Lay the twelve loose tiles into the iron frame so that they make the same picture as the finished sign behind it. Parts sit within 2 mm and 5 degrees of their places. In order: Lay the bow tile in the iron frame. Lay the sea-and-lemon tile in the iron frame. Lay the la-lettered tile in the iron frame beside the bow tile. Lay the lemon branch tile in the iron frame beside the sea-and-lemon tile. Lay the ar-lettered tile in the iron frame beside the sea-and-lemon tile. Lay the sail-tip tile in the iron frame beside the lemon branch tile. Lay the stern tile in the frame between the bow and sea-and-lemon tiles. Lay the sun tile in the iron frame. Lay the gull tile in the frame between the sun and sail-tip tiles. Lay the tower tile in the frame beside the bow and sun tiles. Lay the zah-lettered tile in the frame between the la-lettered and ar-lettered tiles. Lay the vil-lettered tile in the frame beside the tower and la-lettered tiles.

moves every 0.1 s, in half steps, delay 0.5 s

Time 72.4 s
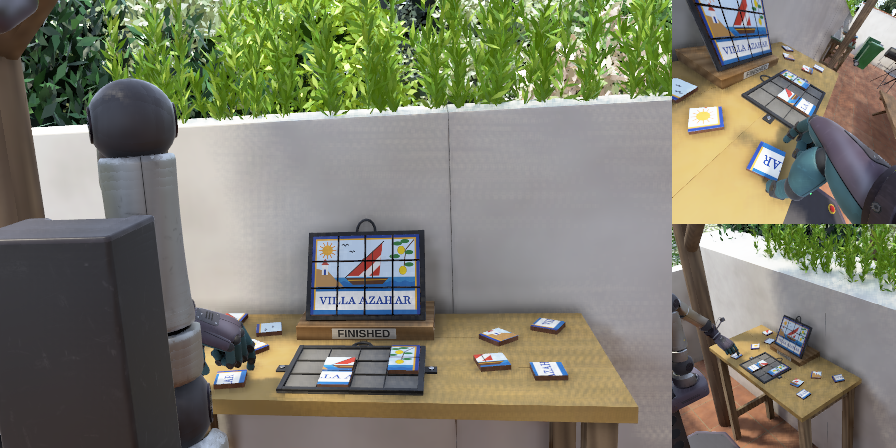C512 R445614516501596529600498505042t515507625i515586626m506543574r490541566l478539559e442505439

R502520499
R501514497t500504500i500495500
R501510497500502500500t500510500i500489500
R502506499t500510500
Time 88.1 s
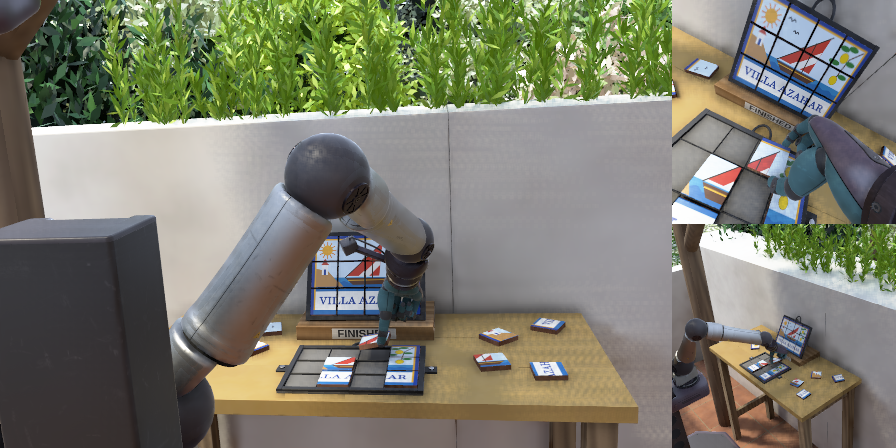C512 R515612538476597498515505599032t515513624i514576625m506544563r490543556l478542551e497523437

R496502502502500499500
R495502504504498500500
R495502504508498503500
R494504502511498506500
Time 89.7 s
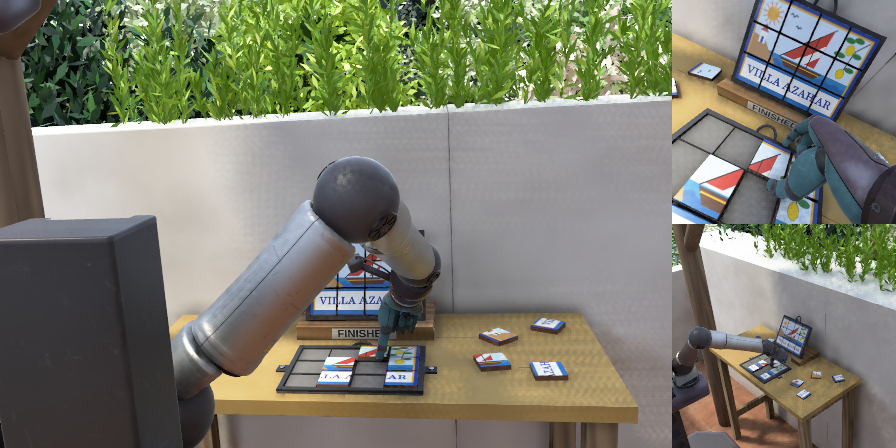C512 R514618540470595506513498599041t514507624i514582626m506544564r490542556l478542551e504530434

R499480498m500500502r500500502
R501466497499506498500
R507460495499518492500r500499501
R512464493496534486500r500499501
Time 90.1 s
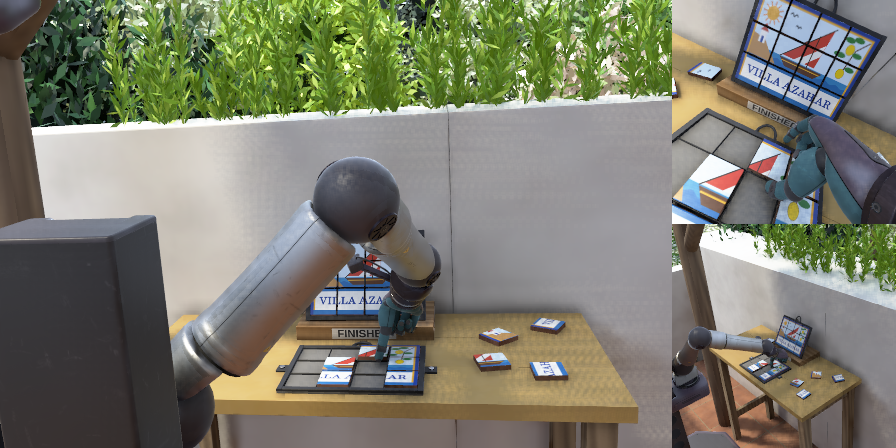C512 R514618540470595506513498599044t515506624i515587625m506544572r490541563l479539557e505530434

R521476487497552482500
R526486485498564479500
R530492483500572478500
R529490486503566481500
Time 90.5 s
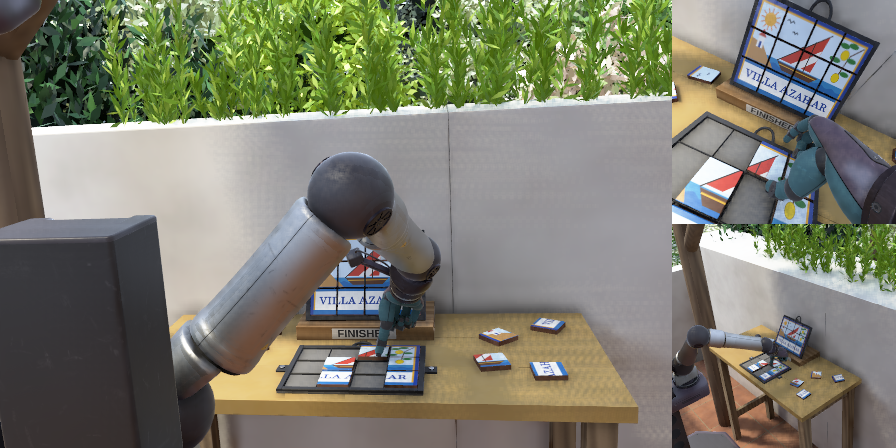C512 R514613540472596507517498599043t515507624i515587625m506544574r490541565l479539559e501526434

R523490488505554485500e399466555
R520492490504544490500e422480548
R518496490503538492500e433488547
R517496493501536493500e433492552
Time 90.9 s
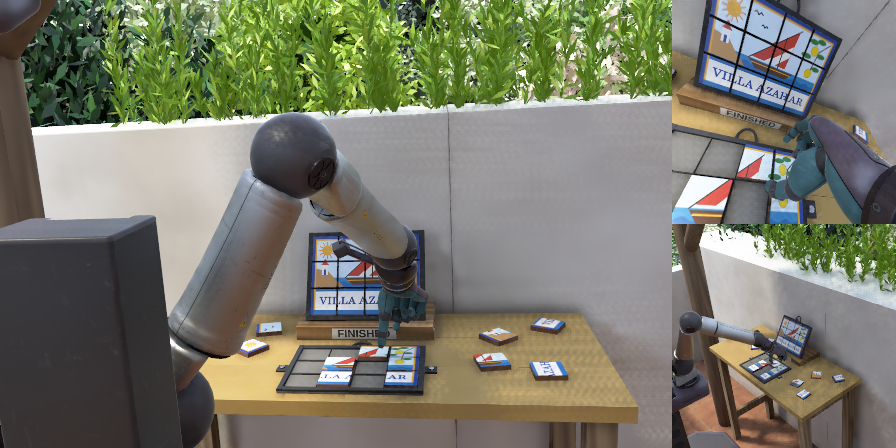C512 R520611538486598512550497586043t515507624i515587625m506543574r490540566l479539559e481514440

R517494493504536494500e434496554
R518494490504538494500e436500555
R518496490505540496500e440504553
R521498489505546496500e440510560
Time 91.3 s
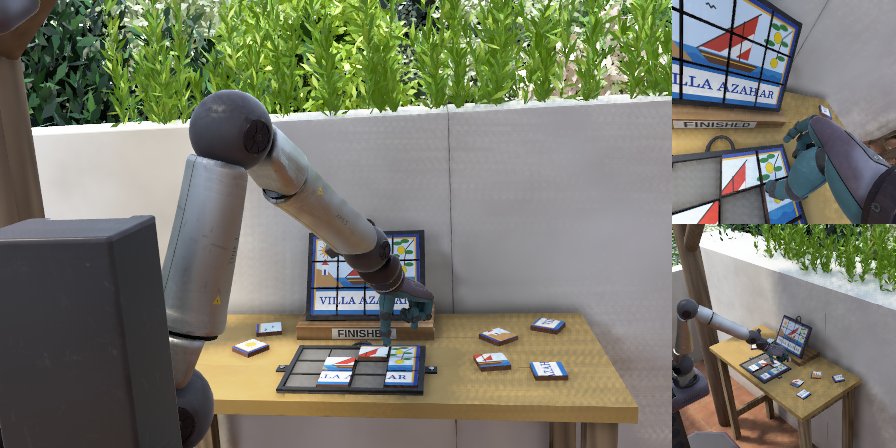C512 R524610536498599517574490567043t515507624i515587625m506543574r490540566l479539559e466509450

R530498488507558495500
R535496485509568496500
R538496486511574495500
R538498486512576497500
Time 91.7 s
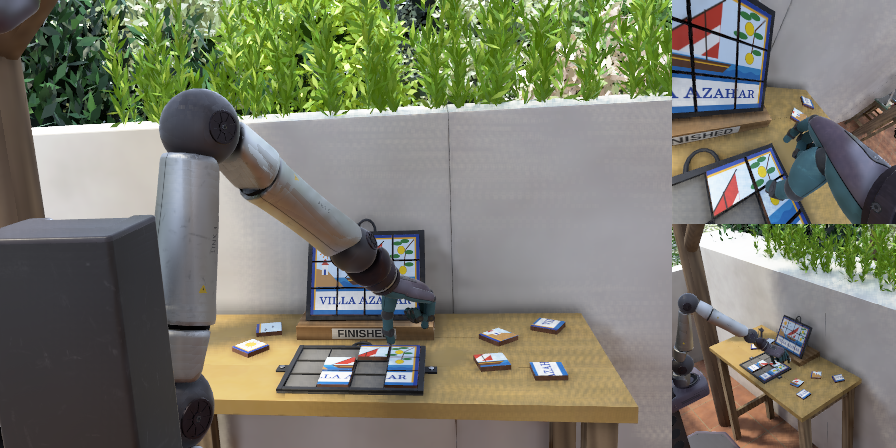C512 R527609535505598519586486549043t515507624i515587625m506543574r490540566l479539559e454508459

R538500486513576499500
R537502485513576499500
R537504485512576502500
R537506485512574502500
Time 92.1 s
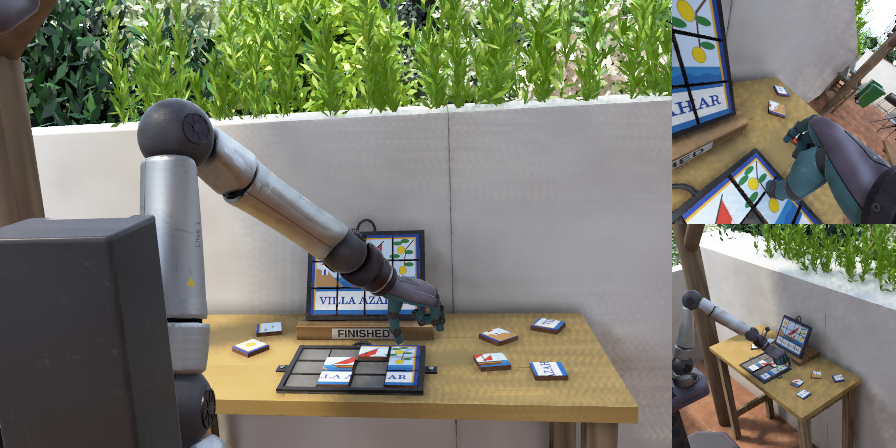C512 R533609533514597520598483512043t515507624i515587625m506543574r490540566l479539559e444512471

R538508486512574504500
R540508486512574502500
R538508486512574502500
R538510486512574502500
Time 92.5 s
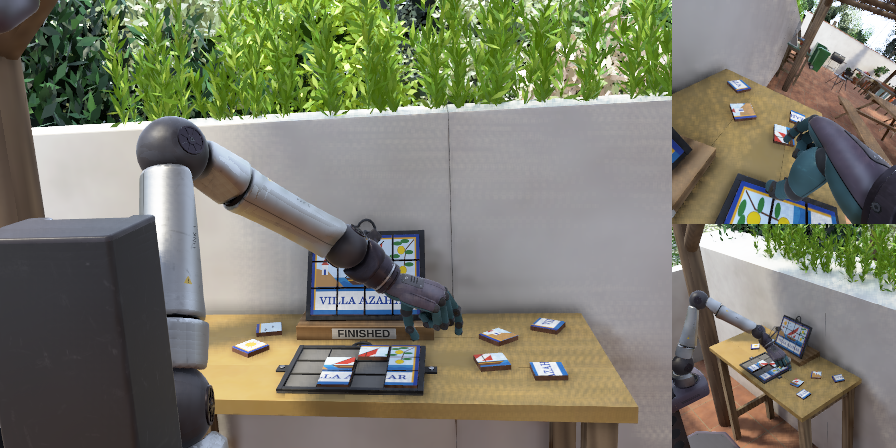C512 R540609531524595518592483465043t515507624i515587625m506543574r490540566l479539559e441519483

R540510486513574501500
R538512486513572499500
R536510487511568500500
R530510488508558499500
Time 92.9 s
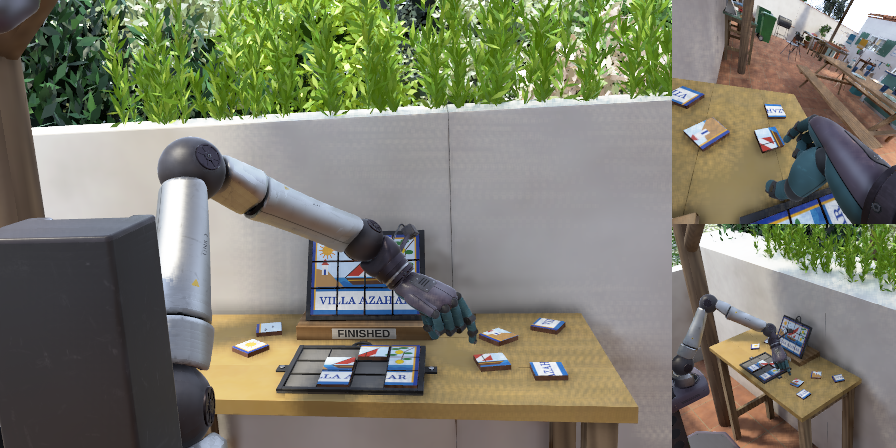C512 R547611528530595512566489426043t515507624i515587625m506543574r490540566l479539559e446527494

R524508490506544500500
R515506494504528498500
hold
R501500497
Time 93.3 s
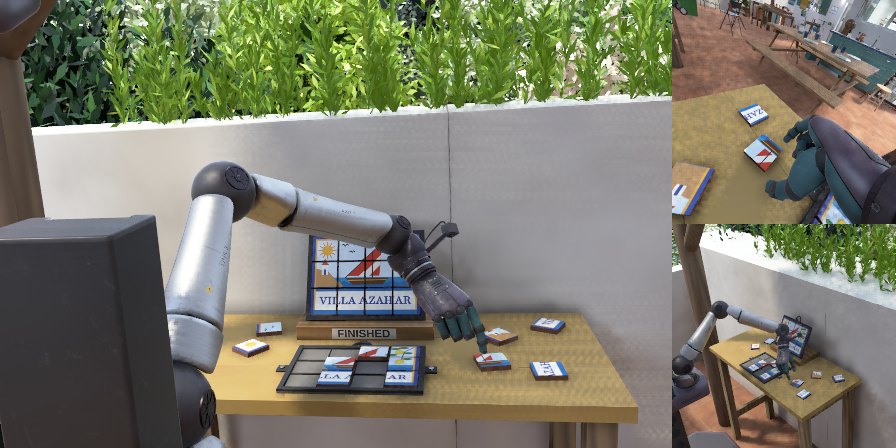C512 R554613526534594505527495404043t515507624i515587625m506543574r490540566l479539559e456538503

hold
hold
R499508498
R499518498
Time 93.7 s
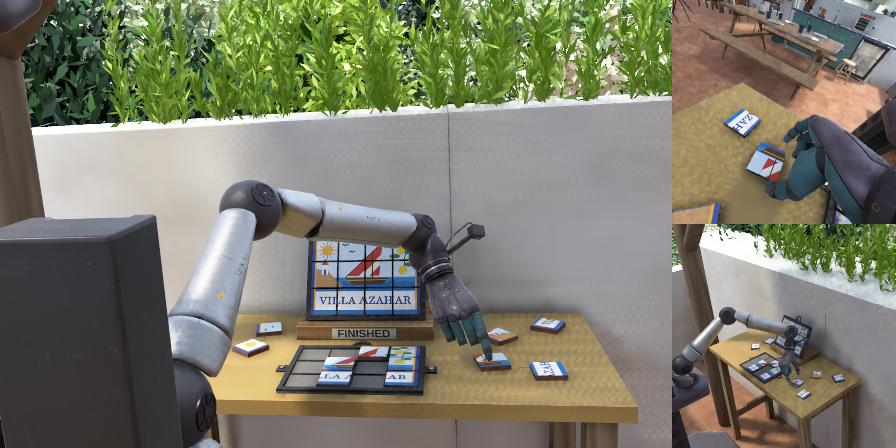C512 R558614525535594500506498400043t515507624i515587625m506543574r490540566l479539559e463544506

R499526498
R499524498
R499518498
R499514498t500506500i500494500
R499510498t500512500i500488500
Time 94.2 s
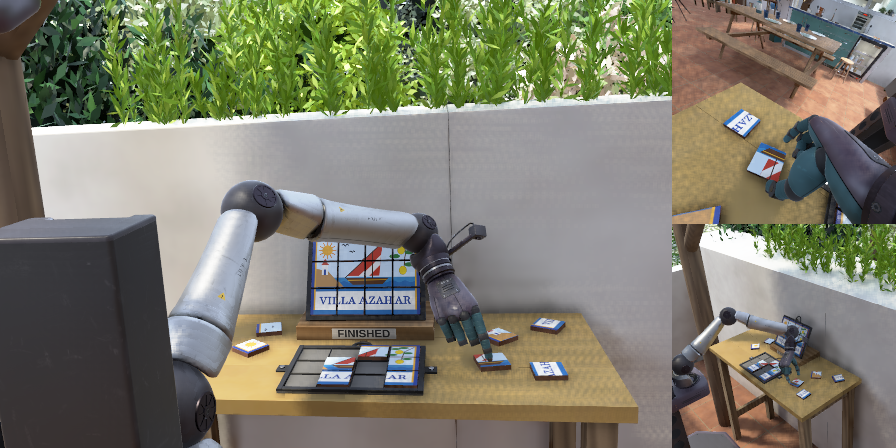C512 R558615524535594500506498400043t515507624i515587625m506543574r490540566l479539559e463545506

R499508498i500488500
Rt500510500i500489500
Rt500503500i501496500
Rt500512499i501489498m500500497r500501498l500501498
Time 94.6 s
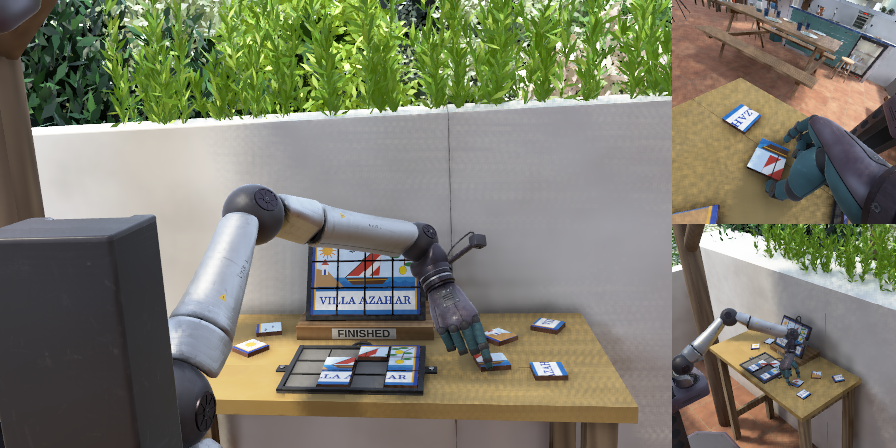C512 R558619524535594500506498400043t515507624i515586625m506543574r490540566l479539559e464546507

Rt500520497i502481496r500500497l501500497
Rt500522496i502480495m500500497r500500497l501500497
R501500497500500500500t500524495i502478495m500500497r500500497l501501498
R501490497m500500497r500500497l501500498
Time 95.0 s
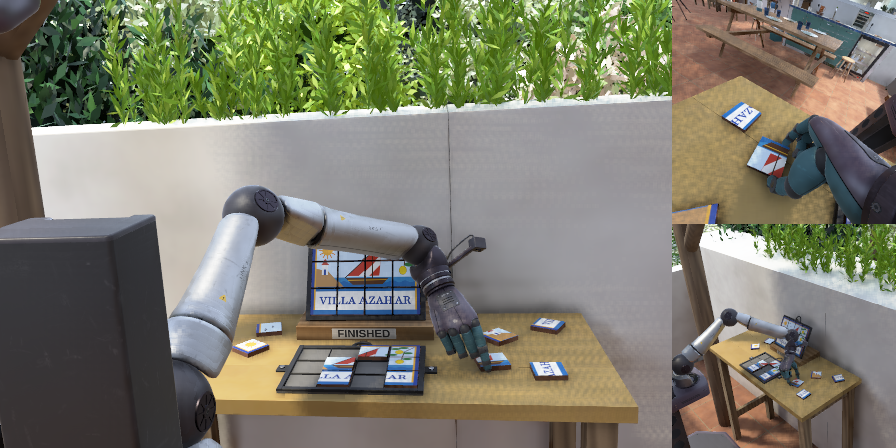C512 R558620524536593501506498400033t516513625i515578626m506544573r490540565l479539559e464546507

R497476497m500500497l500500498
R480456498507500501500t501523496m500500497r500500497l500500498
R455444497515502505500
R424442495522504510500m500500497r500501497l500501498
R398450495526506515500e448414437
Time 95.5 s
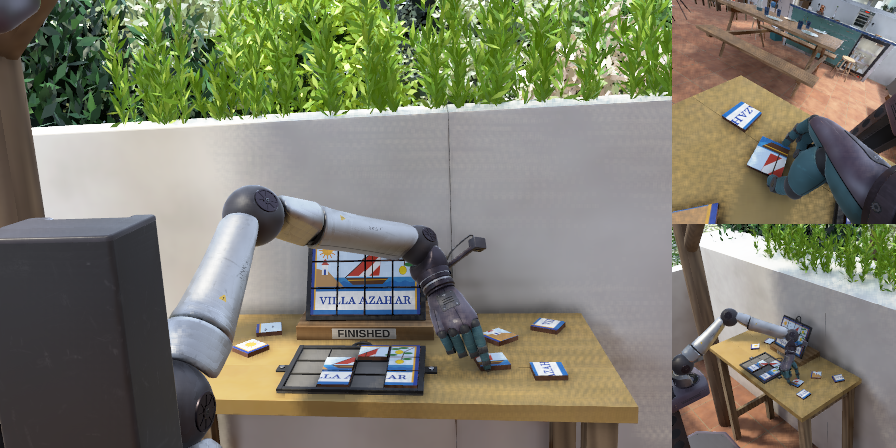C512 R558620525535594501506498400031t515514624i515577625m506544569r490540561l479540556e464546507

R380462498523508519500
R374472499515508520500m500501498r500501499l500501499
R371486502500510522500
R373498501489512520500
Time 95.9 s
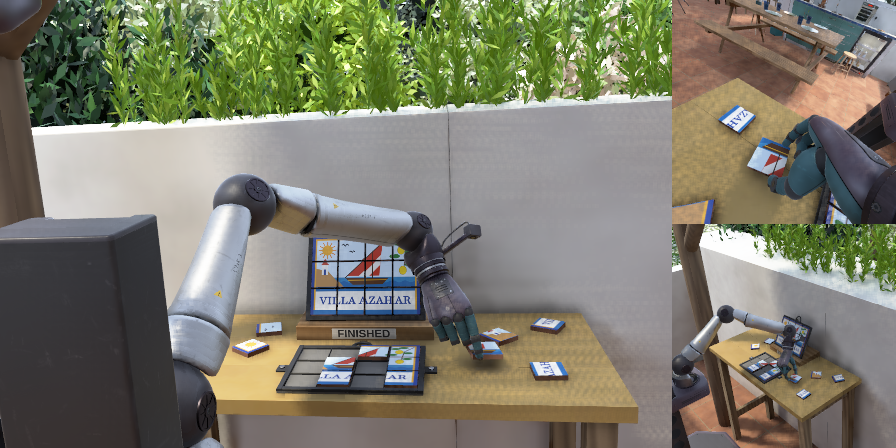C512 R551611524533594507505506400032t515514624i514577625m506544566r490540559l479540553e459538502

R378510503475514519500r500501499l500501499
R389518505468514518500
R414520506467512514500
R440518506473508509500
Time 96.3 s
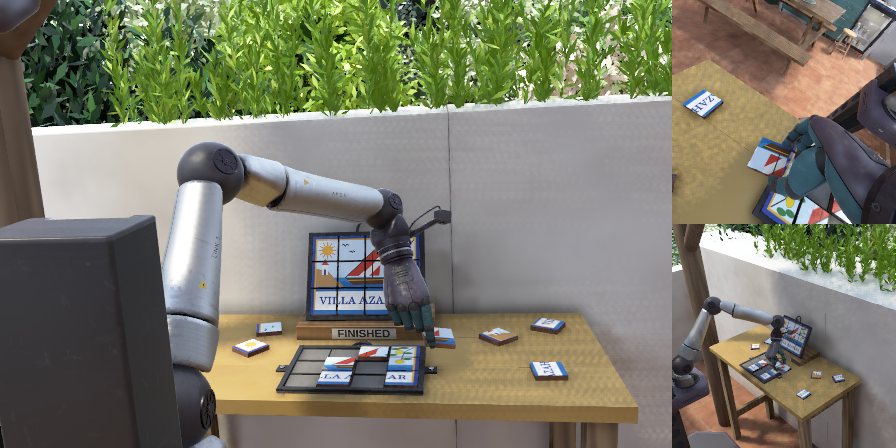C512 R529606525523596516499516401032t515514624i514577625m506544563r490542557l478541552e449525492

R468512500483506505500
R485506500
hold
hold
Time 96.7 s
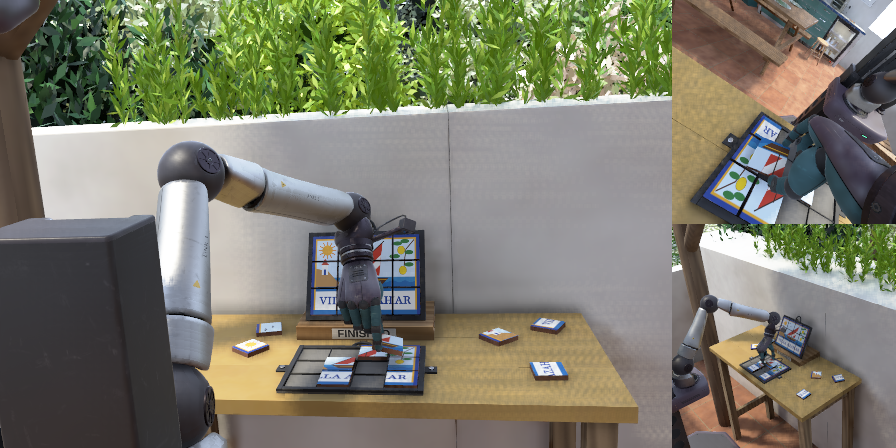C512 R508609525513599498490500400032t515514624i514577625m506545563r490542556l478542551e443528495

hold
hold
hold
R503500497
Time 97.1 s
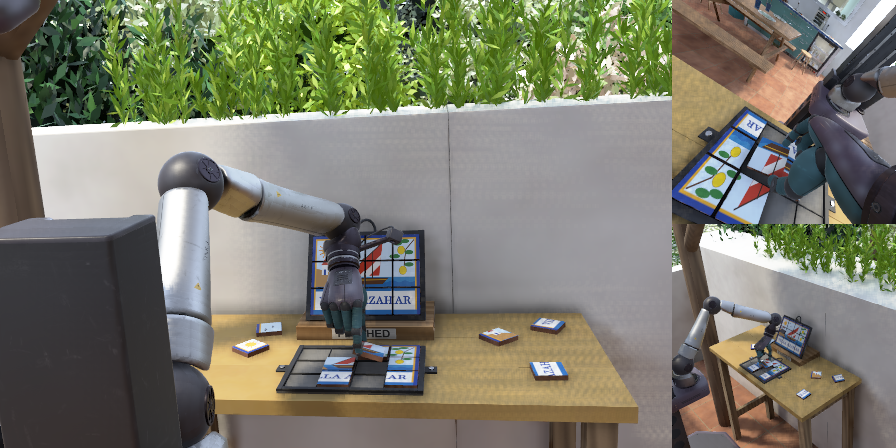C512 R504610525511599490488492401032t515514624i514577625m506545563r490542556l478542551e442531498

R504500498
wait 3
R500512496
R500524496
R500526496
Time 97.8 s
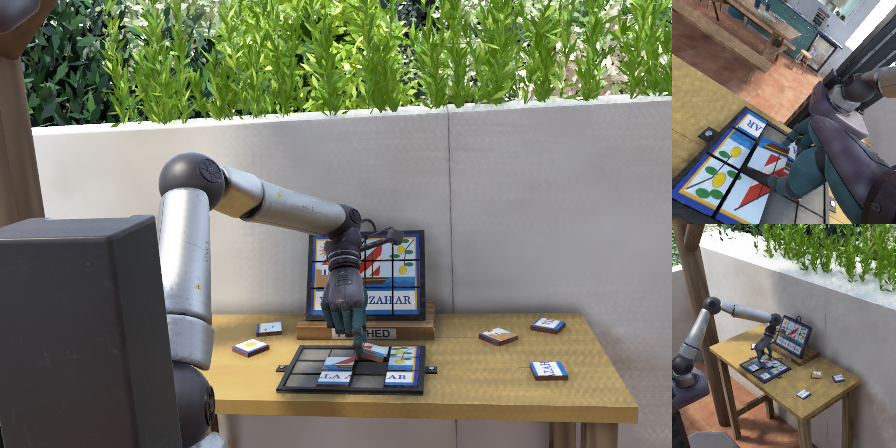C512 R504610525511599490488492401032t515514624i514577625m506545563r490542556l478542551e443531498

R501518497
R501510497
R502506499
R503504501502500499500
R506502504504500498500
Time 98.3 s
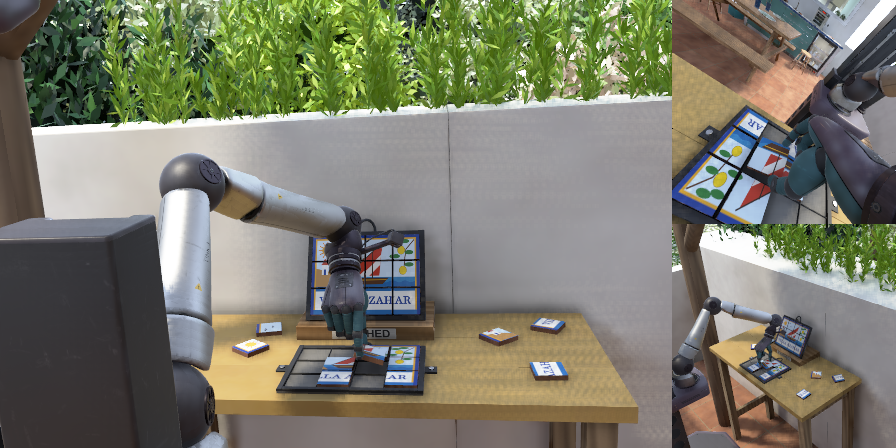C512 R504613525511599490488492401032t515514624i514577625m506545563r490542556l478542551e443532499

R505502502507502495500
R504502500508502492500
R501502497508502492500
R501502497507502495500t501518497i502483497
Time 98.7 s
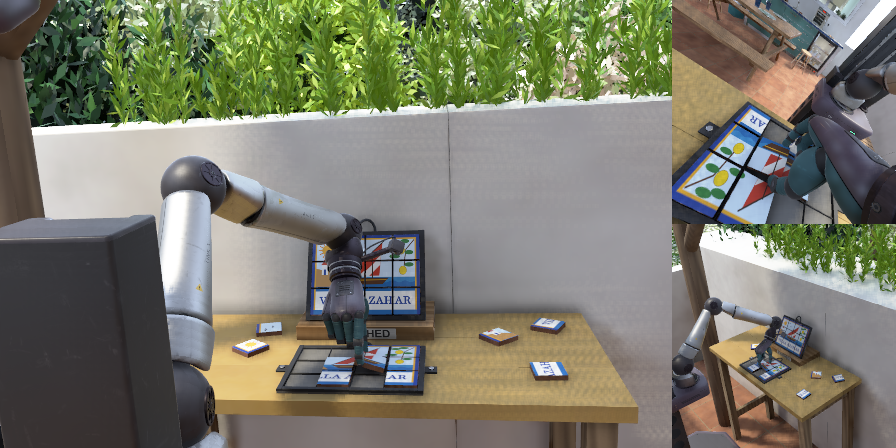C512 R504615525511599490488492401032t515514624i514577625m506545563r490542556l478542551e443533500

R501502497505502496500t500506500i501494500
R501502497502500495500t500499500i500501500
R499502498500500496500t500496500i500503500
Rt501495500i500504500
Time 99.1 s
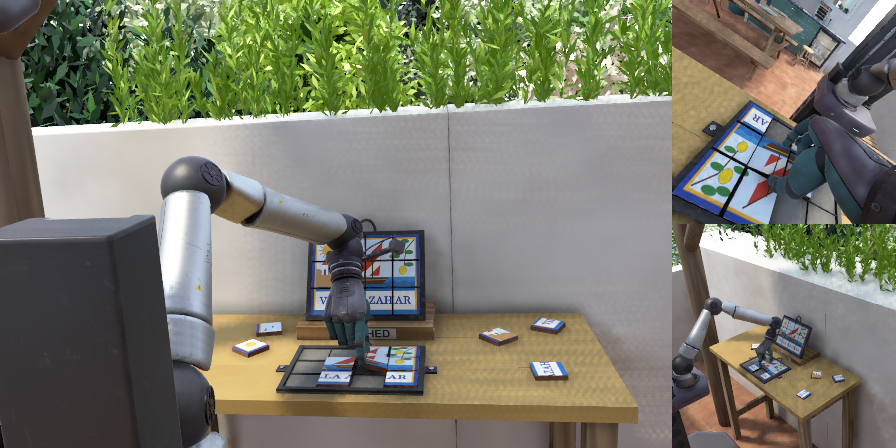C512 R505616526514599494487496401032t514514624i514577625m506545563r490542556l478542551e442532499

Rt501492500i501508500m500499505r500500503l501498502
Ri501506500m500498507r500499504l501497504
Rt501494500m500498508r500500505l500498504
R502498499m500500506r500500504l500499503
